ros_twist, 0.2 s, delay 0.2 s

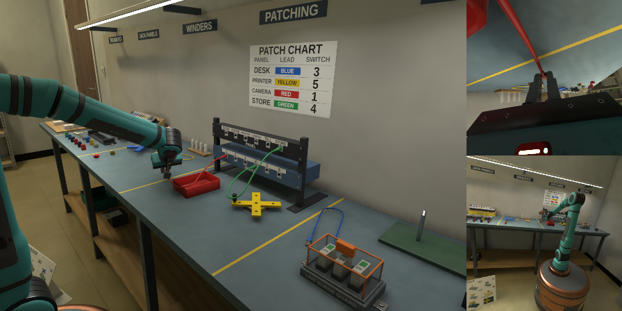R 574 -258 860, 63 32 -71, -48 88 -3, 12. Base. Camera -508 -619 1284, 95 7 -31, 7 -100 0

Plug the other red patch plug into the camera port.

twist: {linear: {x: -0.107, y: -0.155, z: 0.100}, angular: {x: 0.01, y: 0.00, z: -0.70}}
gripper: {position: 0.000}
cmd_vel: {linear: {x: 0.000, y: 0.000}, angular: {z: 0.00}}
